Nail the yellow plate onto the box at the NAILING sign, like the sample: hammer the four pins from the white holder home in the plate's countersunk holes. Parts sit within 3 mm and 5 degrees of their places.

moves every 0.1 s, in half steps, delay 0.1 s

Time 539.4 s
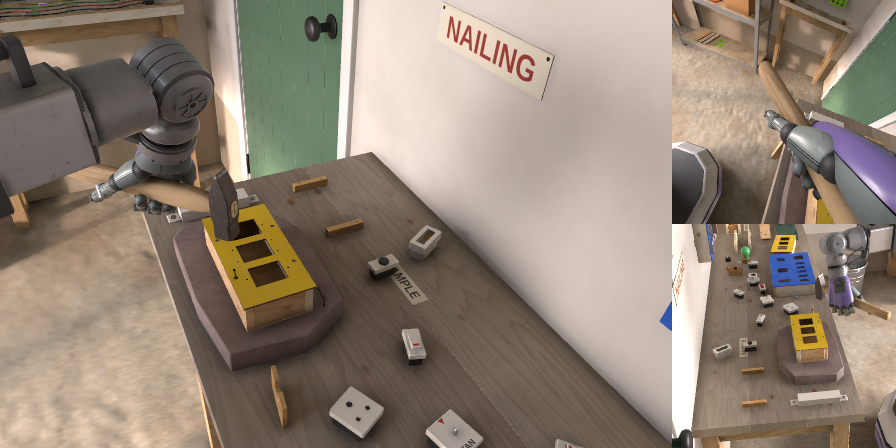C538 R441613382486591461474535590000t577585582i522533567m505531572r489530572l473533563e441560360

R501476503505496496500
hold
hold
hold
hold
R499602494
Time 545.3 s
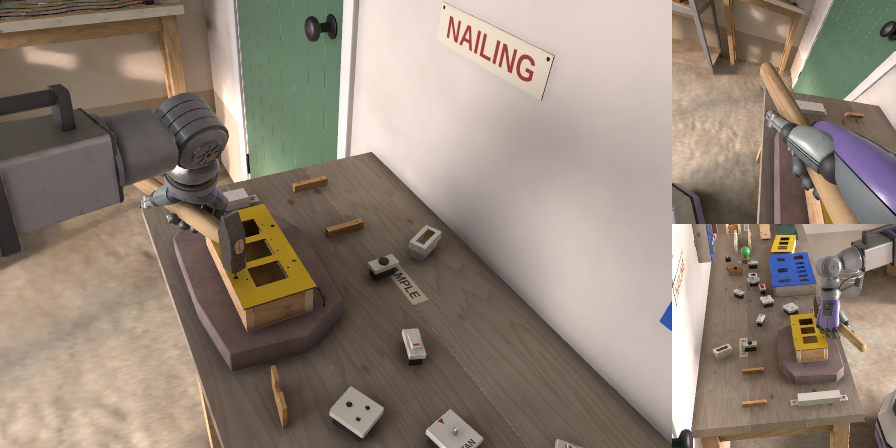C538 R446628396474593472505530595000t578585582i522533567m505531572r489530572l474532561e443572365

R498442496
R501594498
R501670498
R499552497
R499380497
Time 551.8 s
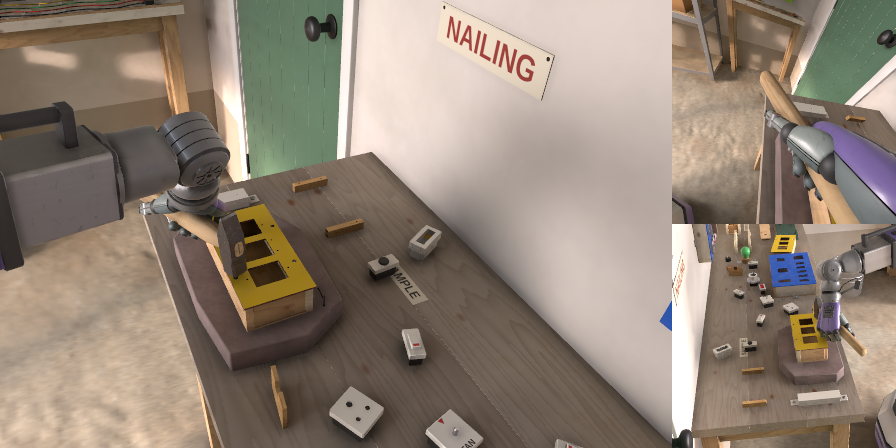C538 R446631396474594477502524597000t578585581i522533567m505531570r489529568l474531561e443576363

R496398492m500500494
R499582497
R502720501
R501628498r500500496
R499396497
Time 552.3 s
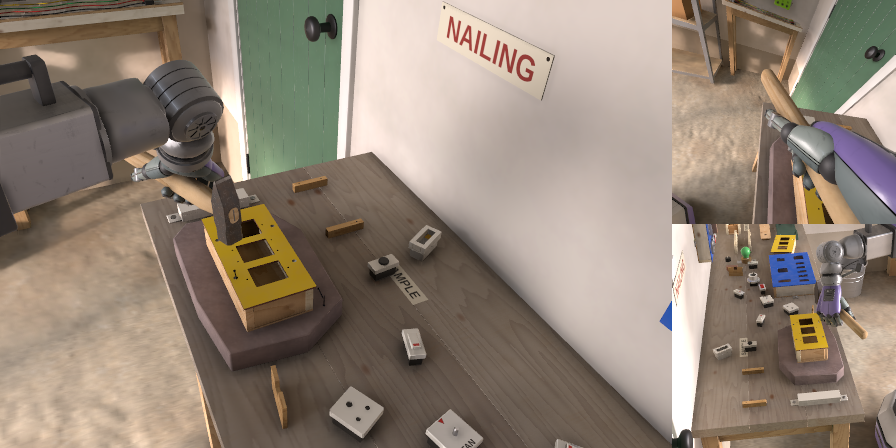C538 R446626396475594478503523597000t578585581i522533567m505531570r489529568l474531561e443571362

R499292494
R497366493
R498546499
R502704501
R499664497
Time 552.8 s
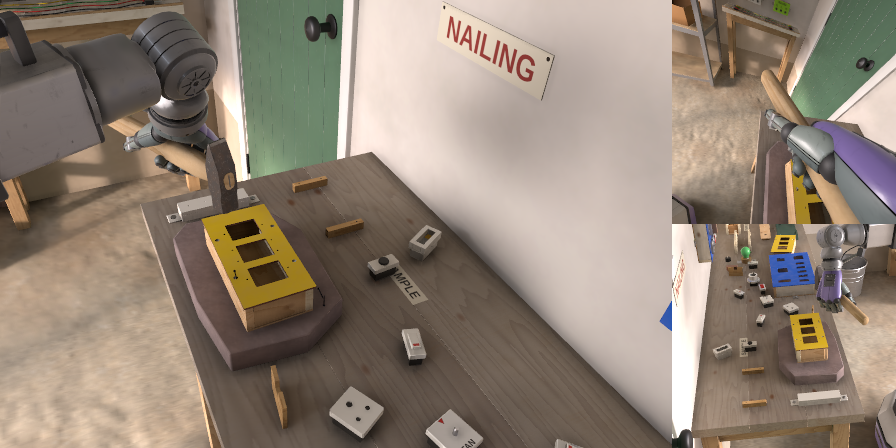C538 R446610396476595479503523597000t578585581i522533567m505531569r489530567l474531561e442558362

R501450496r500500496
R499298497
R497344493
R498446496
hold
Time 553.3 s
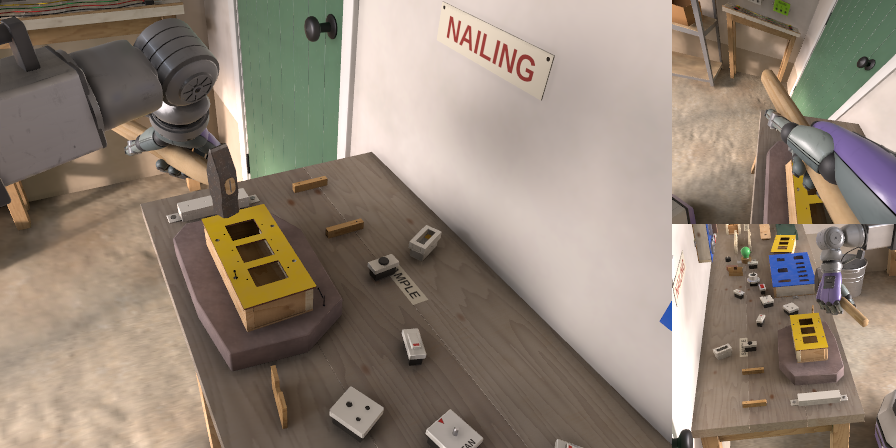C538 R446606396475595479503523597000t578585581i522533567m505531569r489530567l474531561e442555362

hold
hold
R499494497
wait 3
R500498500503498499500
R501498503508496498500
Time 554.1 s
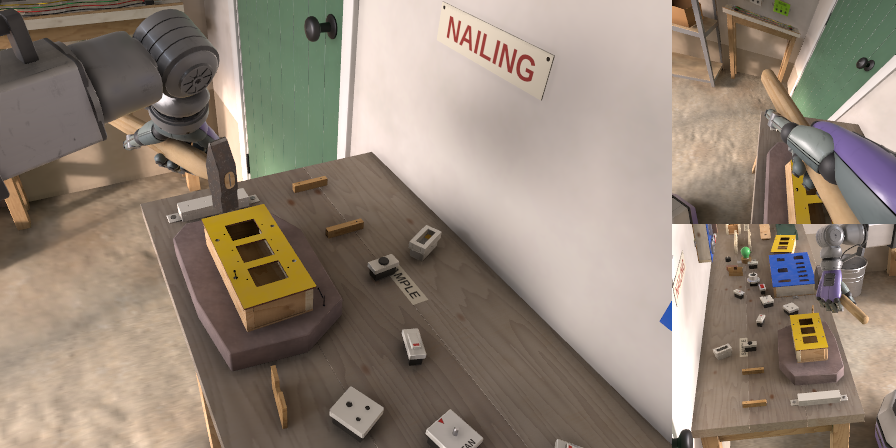C538 R446606396475594478503523597000t578585581i522533567m505531570r489530567l474531561e443555362

R501498503509496497500
R499498502509498497500
hold
R500518500
R500628500
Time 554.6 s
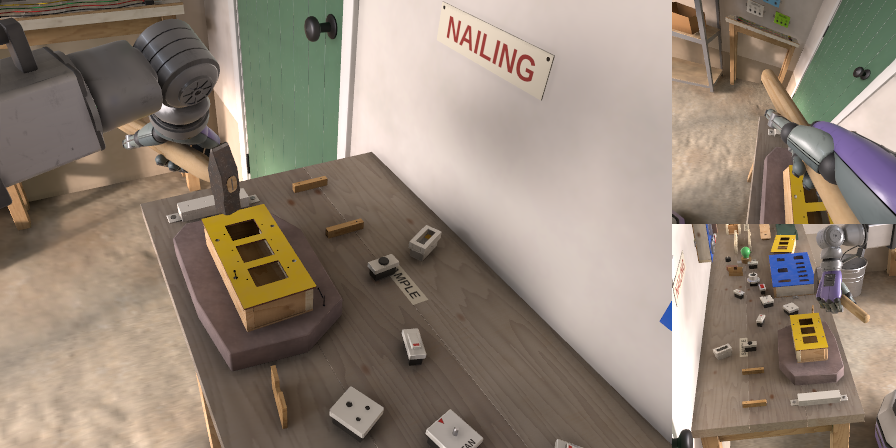C538 R446606397475596484501516599000t578585581i522533567m505531570r489530567l474531561e443556360

R500724500
R499590497
R502358497
R499292494501500498500m500500495r500500496l500500498
R496396492m500500494
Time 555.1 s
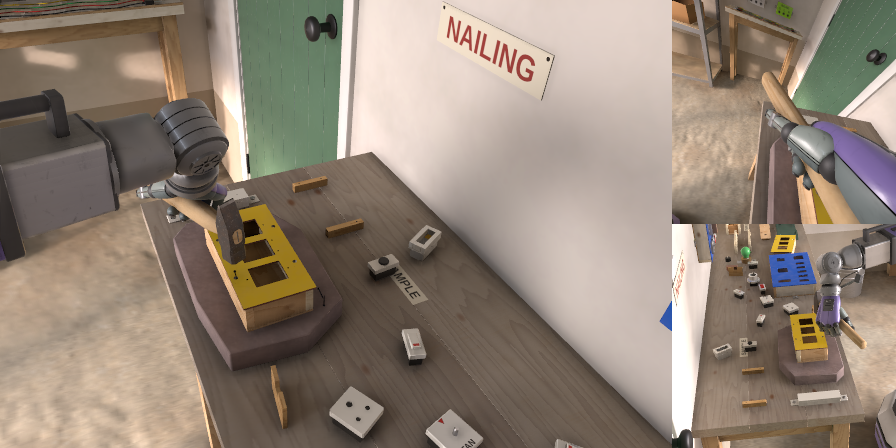C538 R446620398476596484501516599000t578586581i522533568m505531569r489530566l474531561e443567361

R498582499
R502724501
R501634498
R501400496l499500498
R499288494r500500496
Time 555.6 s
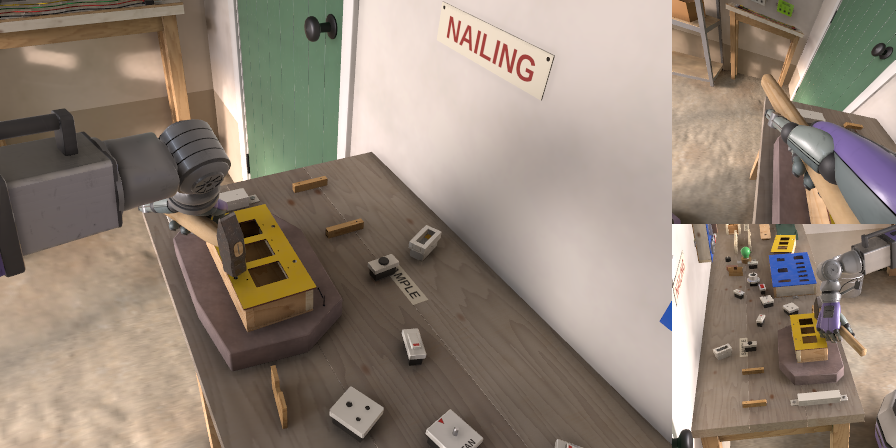C538 R446633398474595484500517599000t578585581i522533568m505531568r489529564l474531560e443578361

R496362495
R498540499l500500498
R502702501
R501666498
R501446498l500500498
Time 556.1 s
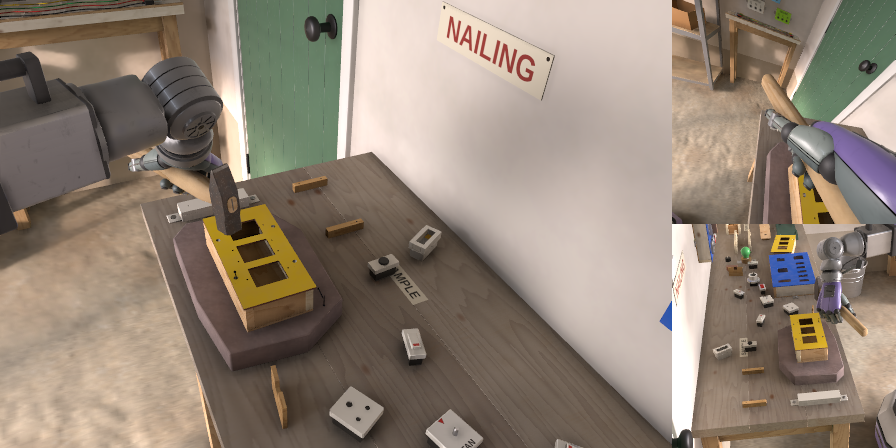C538 R446623398475596484500516599000t578586581i522533568m505531569r489529564l473530559e443570361

R501296496
R496344492
R496446495l500500498
hold
hold
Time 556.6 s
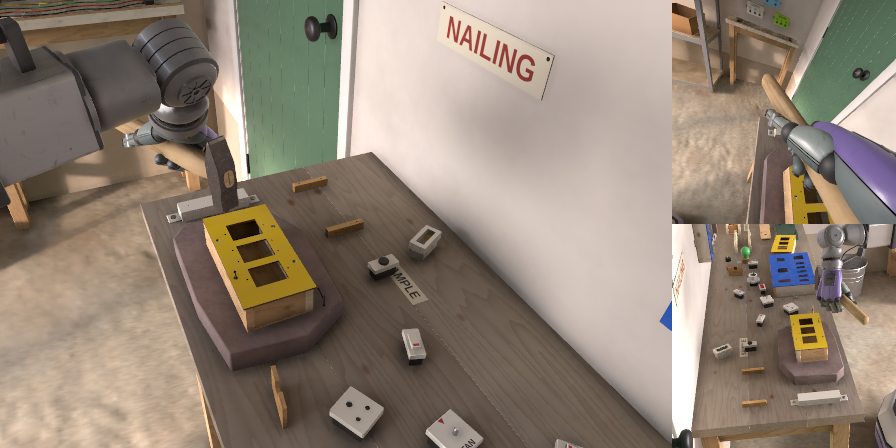C538 R445606397475596485501516599000t578586581i522533568m505531569r489529564l473530557e443556360

Rl500500498
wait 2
R500496500503498499500l500500498
R500498500506498502500
R499498502506498502500
R497498501506498502500l500500498
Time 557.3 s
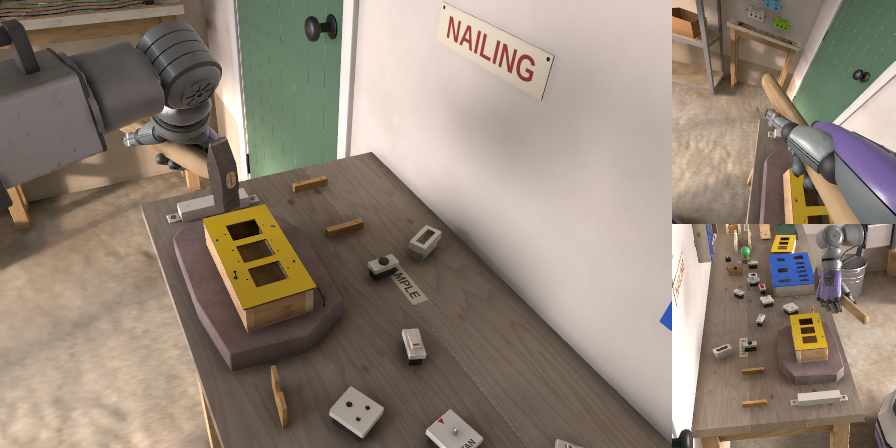C538 R445606398474596486499514599000t578586581i522533568m505531569r489529564l474529555e443557360

hold
R499518497
R501628498l500500498
R501724498
R499592497
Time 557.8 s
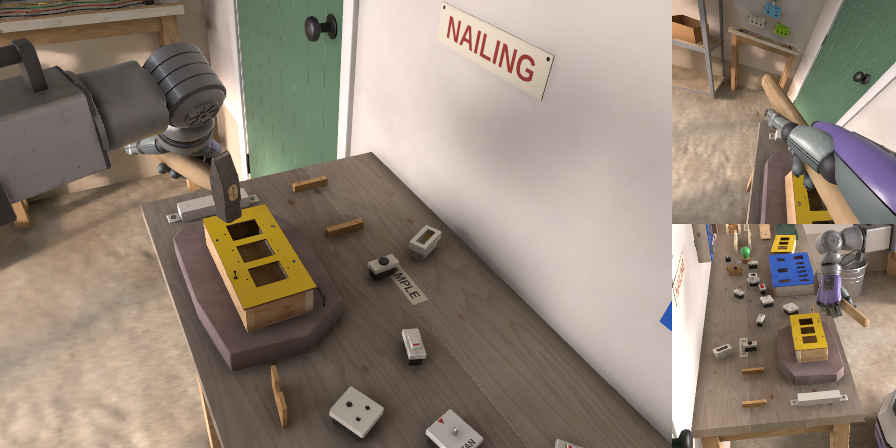C538 R445615399473596489498511599000t578586581i522533568m505531568r489529564l474528554e444565359

R499358497l500500498
R499294494m500500495r500500496
R497398493
R499582497m500500494l499500498
R500724500
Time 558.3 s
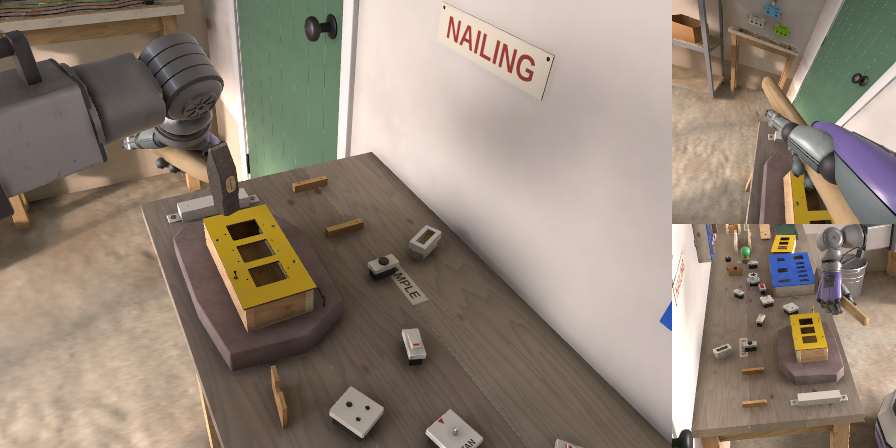C538 R445607398474596489499511599000t577586581i522533568m505531568r489529563l474528552e444558359

R501634498
R501400498l500500498
R499288494r500500496
R496368492
R499546497l500500498
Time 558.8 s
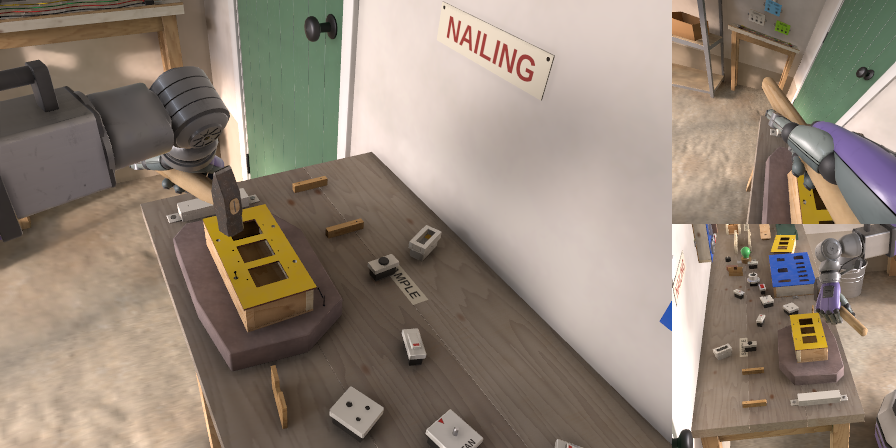C538 R445611398473596489498511599000t577586581i522533568m505531568r489528562l473527550e444561359

R502706501
R501670498
R499444497l500501498
R501294496
R497340493499500497500
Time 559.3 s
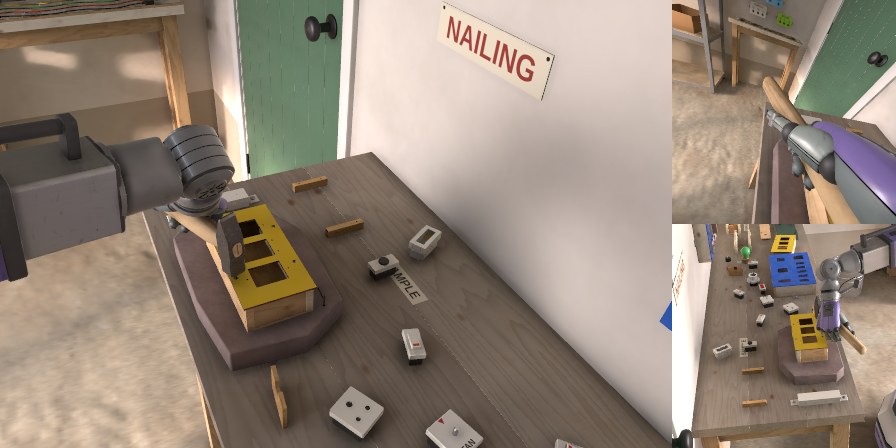C538 R445626399472595489498511599000t577586581i522533568m505531569r489528562l473527548e444574359

hold
hold
hold
hold
R499494497
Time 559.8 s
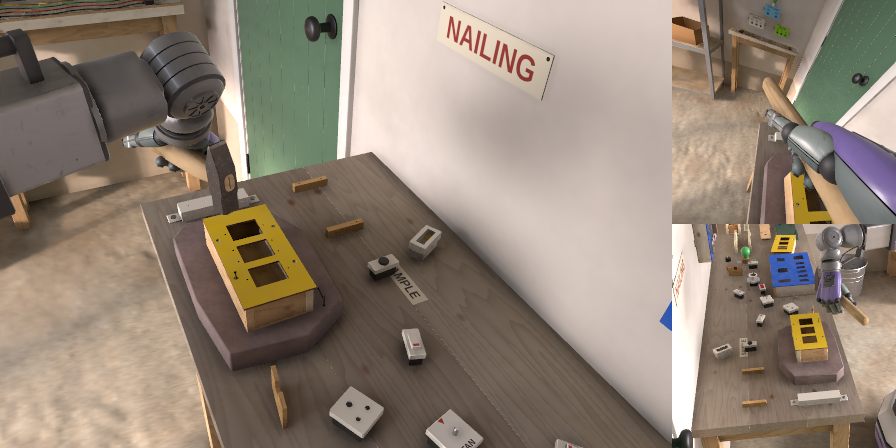C538 R445607398473596489498511599000t577586581i522533568m505530568r489528562l474527548e444558359

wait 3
R508496503499508497500
R516496508501518498500
R527496513500530500500
R532496516502536501500
R536494519503540499500
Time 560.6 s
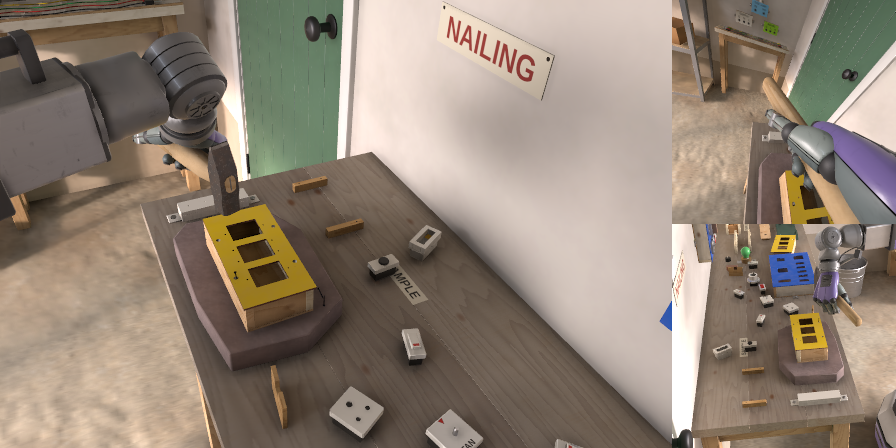C538 R448607400471595493509510599000t577586581i522533568m505530568r489528562l474527548e445558359

R536496519501540498500
R534496518501540498500
R534496518501540498500
R534496513501542498500
R536496511501542498500
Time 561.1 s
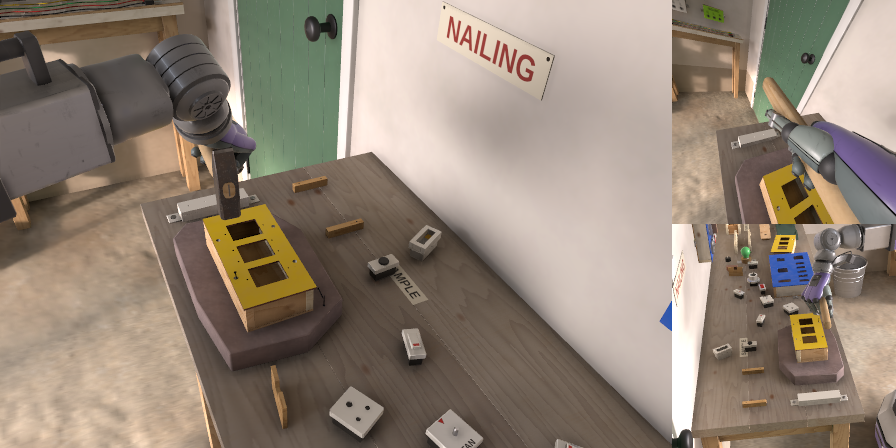C538 R457607406469595505542509590000t577586581i522533568m505530568r489528562l474527548e445559360

R538496508501542498500
R538496504499540497500
R539496499499540497500
R538496496499540497500
R539496495498540499500
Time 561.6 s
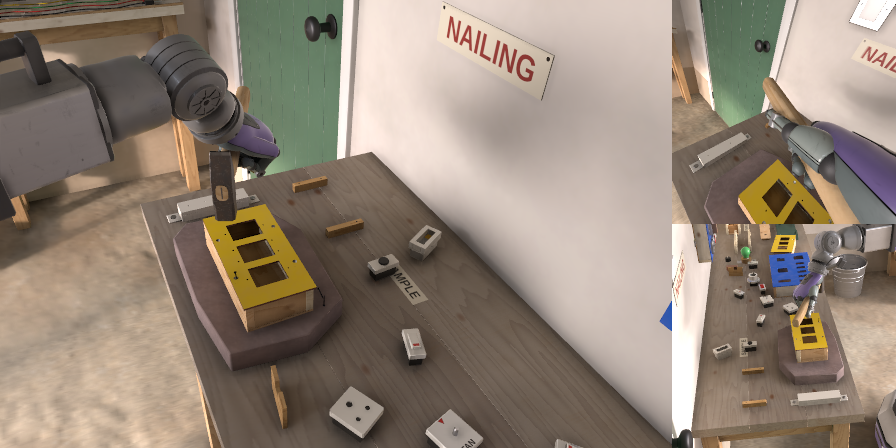C538 R467607409473595517571507570000t577586581i522533568m505530568r489528562l474527548e444559361

R539496495497542498500
R539496492497540498500
R538496489497542498500
R538496486498540499500
R535496483498542499500
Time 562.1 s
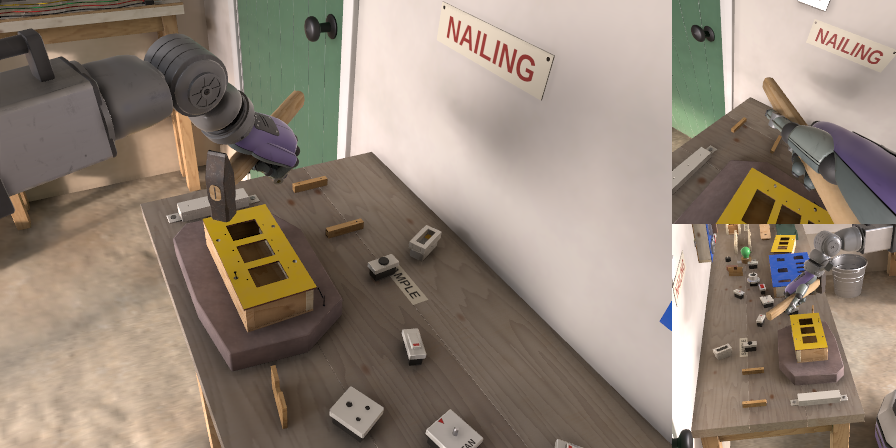C538 R477607408481595526591507542000t577586581i522533568m505530568r489528562l474527548e444559363

R533496479497540501500
R533496476497540501500
R532496473496540499500
R529496471496542499500
R529496471497542501500
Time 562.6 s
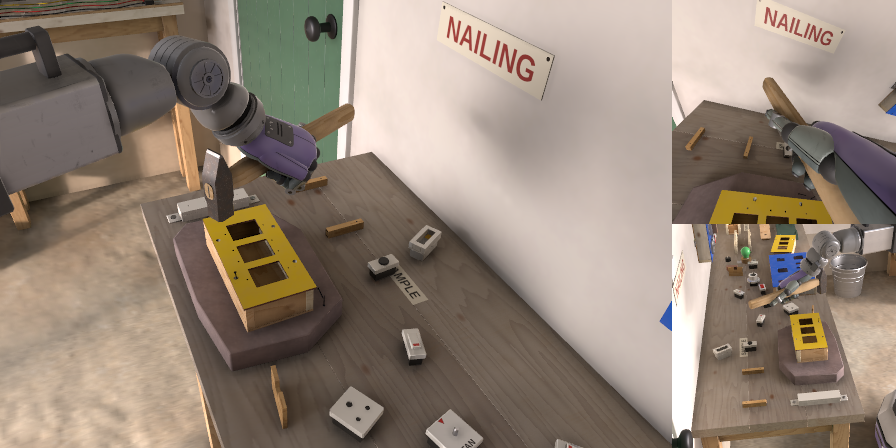C538 R486607404491595531599507508000t577586581i522533568m505530568r489528562l474527548e445559365

R528496468497540501500
R526496467497540501500
R523496465497542501500
R520496465497542501500
R517496463497540501500
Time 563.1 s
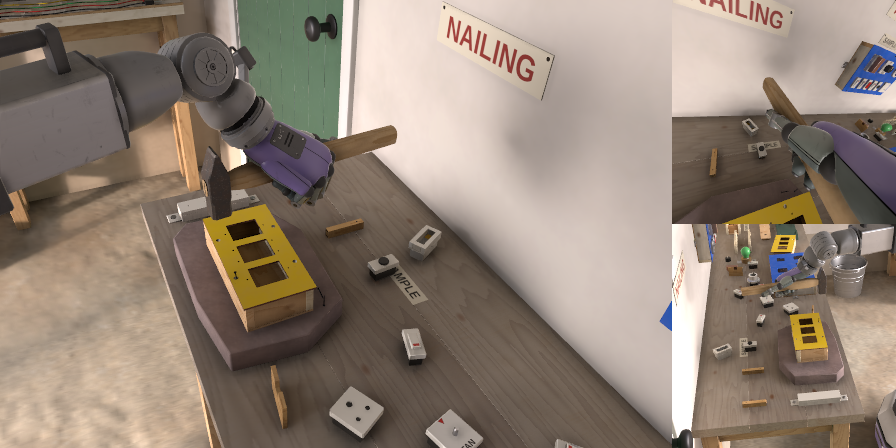C538 R493607397503595533596507473000t577586581i522533568m505530568r489528562l474527548e446559367

R514496461499540502500
R510496459499540502500
R509496458499542502500
R507496457496542502500
R507496457498540503500
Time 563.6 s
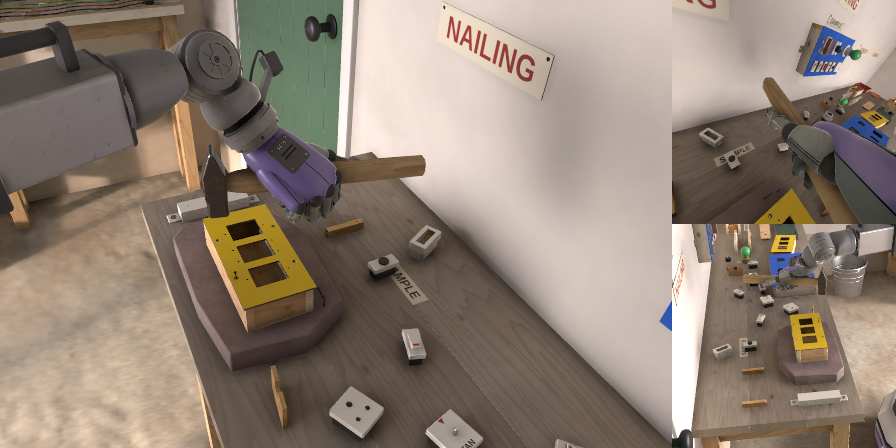C538 R497606387514594530581507441000t577586581i522533568m505530568r489528562l474527548e447559368

R508496459498538503500
R507496464499534502500
R504496472499526502500
R502496482
hold
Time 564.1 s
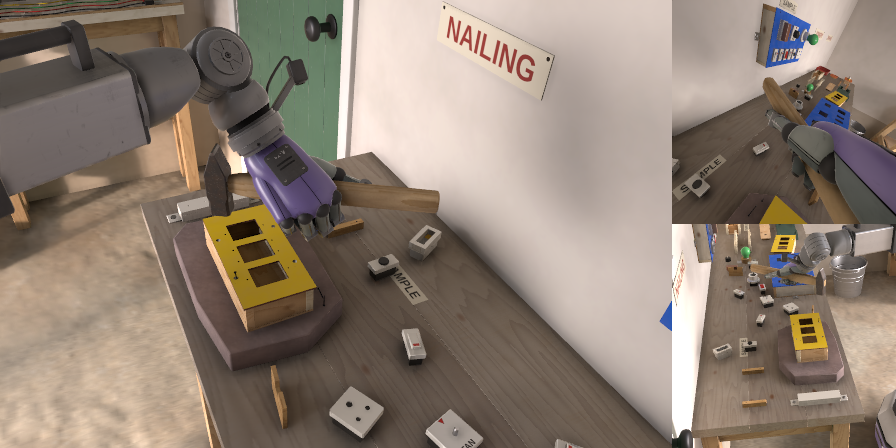C538 R499606379523594524559506420000t577586581i522533568m505530568r489528562l474527548e450559369

R499496497499500504500
hold
R499496497501500506500
hold
hold
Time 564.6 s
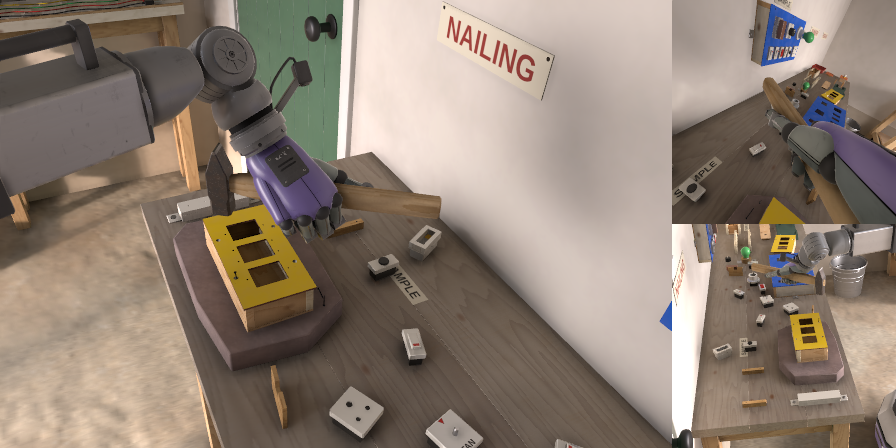C538 R500607378522595524558507419000t577586581i522533568m505530568r489528562l474527548e451559369

R503494495499500502500
R509494494497500501500
R507494493
R503518495
R499632497
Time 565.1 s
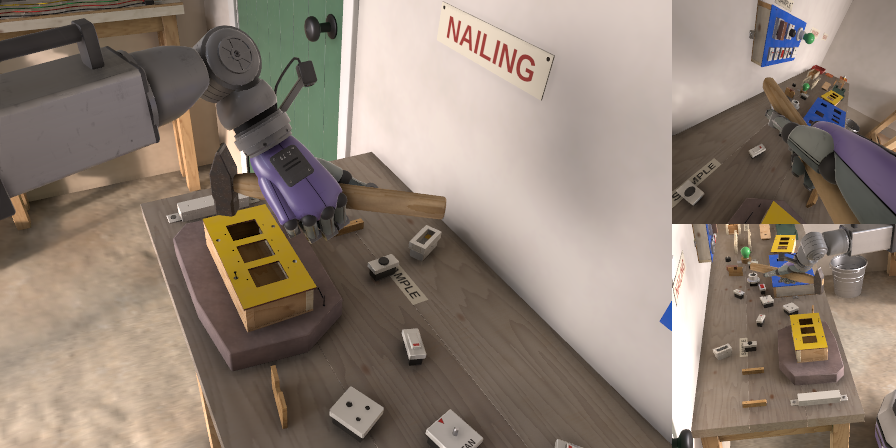C538 R501606377522595522558506418000t577586581i522533568m505530568r489528562l474527548e452559369

R499716497
R499568497
R499348497
R496300495r500500496
R493428496
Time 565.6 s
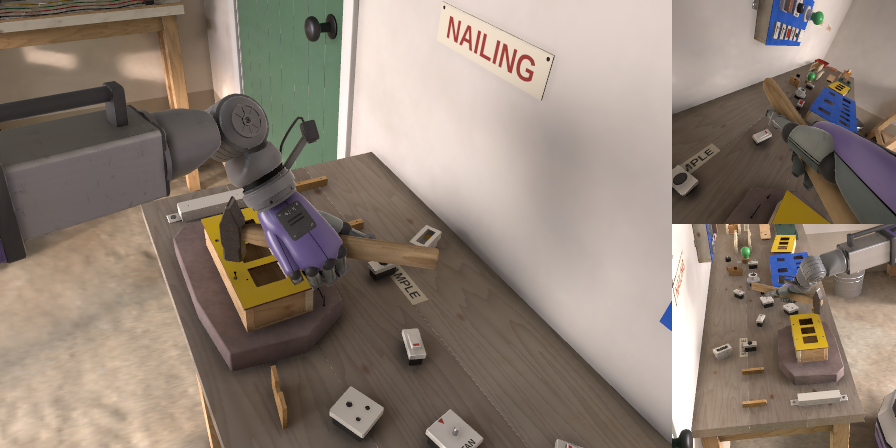C538 R502618377522595522558506418000t577586581i522533568m505531568r489528562l474527548e453569370

R500622500
R502718501
R501570498
R498348496
R494300494r500500495
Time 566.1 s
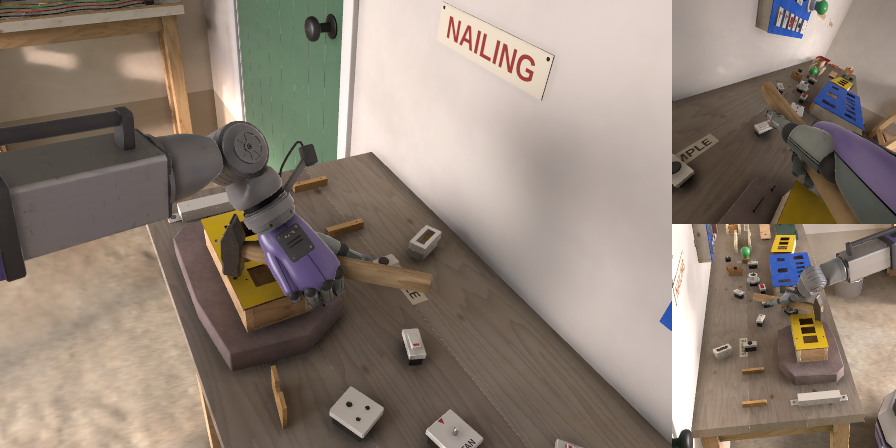C538 R502632378521595522558506418000t577586581i522533568m505530568r489528561l474527548e453580370

R494424494
R503622499
R503720499
R499568497
R498346496
